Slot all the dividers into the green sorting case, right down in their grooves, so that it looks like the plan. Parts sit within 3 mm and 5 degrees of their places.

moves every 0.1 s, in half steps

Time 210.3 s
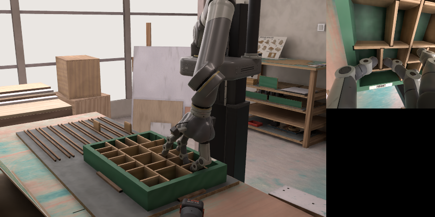C515 R522608496487597518443478579013t500481675i530595676m500517677r470595676e552471550

R492434516500494500500t500499501i500517491m500502501r500520489
R480442543500486500500t500498501i500517490r500520488
R465466572499474498500i500516489r500516489
R453486596499466498500i500513490m500501500r500512491
R446494614499460498500i500510492r500508493
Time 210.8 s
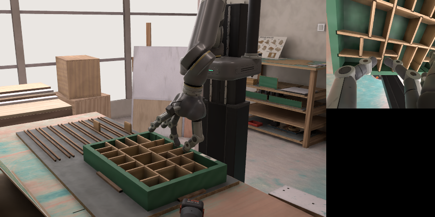C515 R514596510485598514429479567016t500479676i530618662m500519678r470620661e549454561

R444498621499458498500i500506495r500505496e452440556
R442500622499458498500i500504497
R442500622499458496500r500504496
R442500619500458497500r500502498
R442500619500458497500
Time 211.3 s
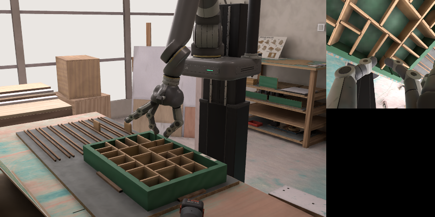C515 R497596543483598506407482533017t500479676i530625657m500519678r470623659e535440576

R442500619500458497500r500503497
R441498620500458497500
R442498619500458497500
R450500606500464497500e440486560
R458500590500470497500e448492554
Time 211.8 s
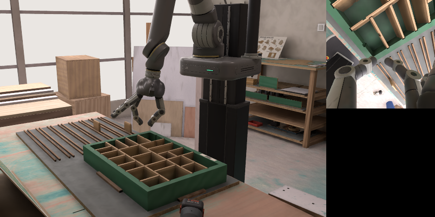C515 R482596575485599499401485494017t500479676i530625657m500519678r470622659e517434594

R461500580502472499500e452494559
R461500577502472499500e453496564
R463500573500474497500e454498565
R466500571500476497500
R466500571502476499500
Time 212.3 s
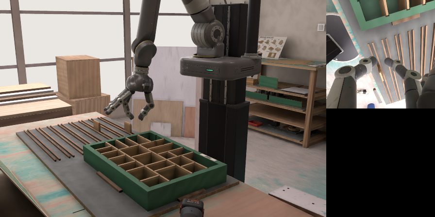C515 R471596596488599495406487469017t500479676i530625657m500519678r470622659e504433611

R465500572502474499500
R463500573500474497500e469504579
R463502573500474497500e471506575
R463508573502472499500e471512577
R472514559502480499500
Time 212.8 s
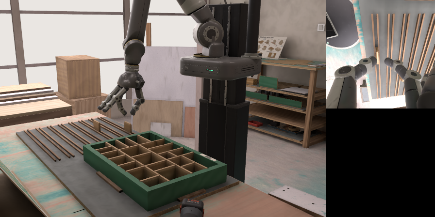C515 R461597615491599494417489446017t500479676i530625657m500519678r470622659e495434632

R485518529502490499500
R496522508
R498522501
R500518500
hold
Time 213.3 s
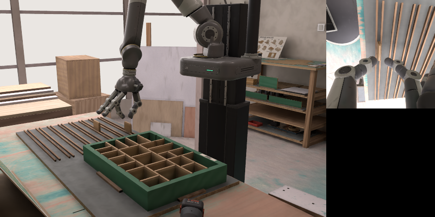C515 R459603619492599494419489442017t500479676i530625657m500519678r470622659e489439634

hold
hold
hold
R498508501
R500518500
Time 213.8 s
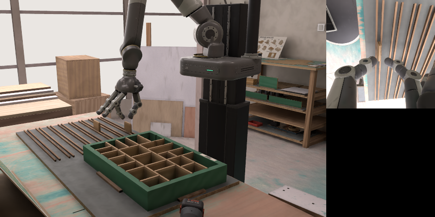C515 R459603619491599494419489442017t500479676i530625657m500519678r470622659e489439634

R500526500
R498528501r500502498
R500526500t500504499i500498502m500493498r500501499
R500522500t500503500i500499500m500497500r500502498
R500516500t500504500i500500499m500496500r500503497
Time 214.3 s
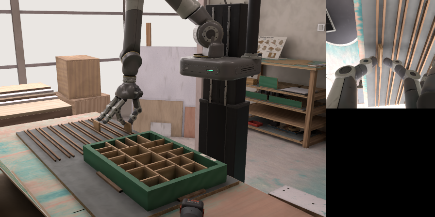C515 R459610619492599494419490442012t500481675i530624658m500516677r470621660e483445631

R500510500t500504501i500501499m500497501
Rt500504500m500496500
R500500500t500505500m500496500
Rt500504498i500499501m500493497
Rt500514493i500494505m500478489r500501499
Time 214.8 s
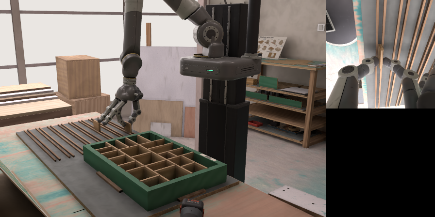C515 R459612619491599494419489442006t500485676i530625657m500514678r470621660e482446630

R500498500t500523488i500493506m500464479r500497503
R500488500t500526486i500493506m500461476r500493505
R500474500i500492506r500492506
R500448500i500492506r500492506
R502426499i500492506r500492505
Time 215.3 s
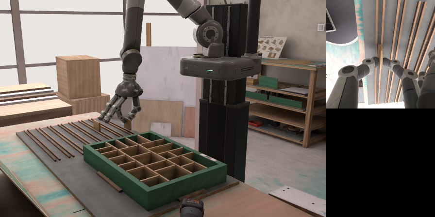C515 R459606619491599494419489442002t500486675i530614666m500512677r470612667e487441633

R505418494i500492505
R511426482i500492505
R522452450i500492505r500494503
R535478421i500492504r500493504
R548494395500500500500e521492439
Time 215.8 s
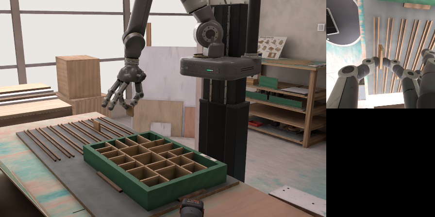C515 R464590609491599494419489442002t500486675i530602673m500512677r470602673e503429631

R557500384r500494503e519496435
R559500380497498500500i500496502e519500433
R556500379e517504437
R554500383498500501500i500496502r500498501e517506439
R555500388
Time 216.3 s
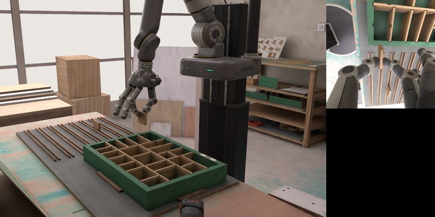C515 R480590577490599494419488442002t500486675i530596676m500512677r470596676e509430613

R557500386
R556502385
R548504398
R538506421
R524510452
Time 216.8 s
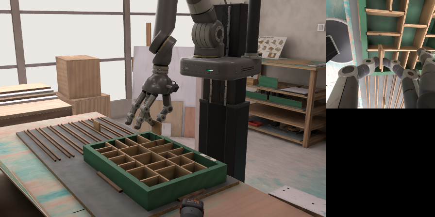C515 R494590549490599494419488442002t500486675i530595677m500512677r470595676e516433596

R510518477
R502520493
R500518500
R498512501
hold
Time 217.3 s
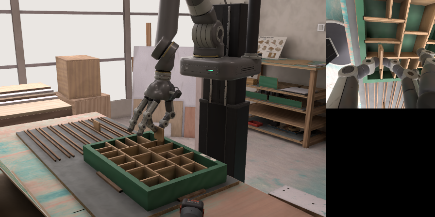C515 R495595546490599493419488442002t500486675i530594677m500512677r470595676e516437590

hold
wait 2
R500502500
R500506500499500498500
R500508500
R500510500
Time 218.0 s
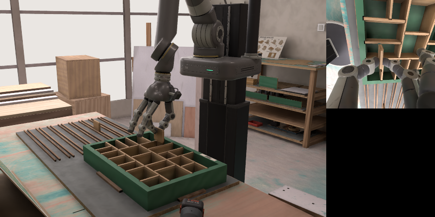C515 R495596546491599492419488442002t500486675i530594677m500512677r470595676e515437590

R500510500
R500510500
R500512500
R500512500
R500510500
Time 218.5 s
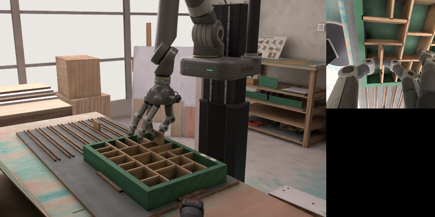C515 R495599546491599492419488442002t500486675i530594677m500512677r470595676e515439587

hold
hold
R500500500
R500504500
R500510500
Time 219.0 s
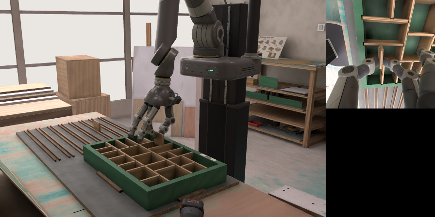C515 R495600546491599492419488442002t500486675i530594677m500512677r470595676e515440586

R500516500
R500522500
R500524500498500501500
R500524500497500502500
R501524502497500502500
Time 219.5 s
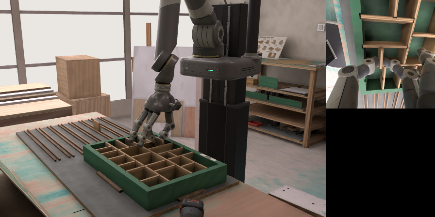C515 R495606546490599492419487442002t500486675i530594677m500512677r470595676e515444580

R500524500498500504500t500519491m500470484r500499500
R500518500t500507498m500489496r500499500
R500510500t500499500m500501500r500501500
Rt500498500m500502500r500501500
Rt500497500
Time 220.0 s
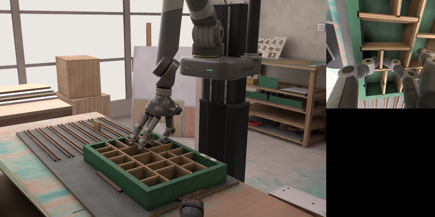C515 R495610546489599491419486442005t500486675i530594677m500514678r470596676e518447576

hold
hold
R501494502t500495500m500502500
R501478504t500494500
R496450508
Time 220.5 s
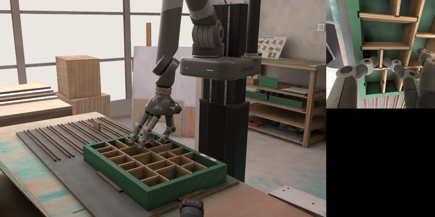C515 R495608546489599491419486442010t500482675i530594677m500516677r470596676e518445578

R487432515i500511494m500502500r500511494
R465444537t500499501i500517491m500503500r500517491
R445470560i500520488r500517490e453476576
R430488576i500516489r500514490e439490574
R421496588502500499500t500500501i500514490m500501501r500510492e439496572
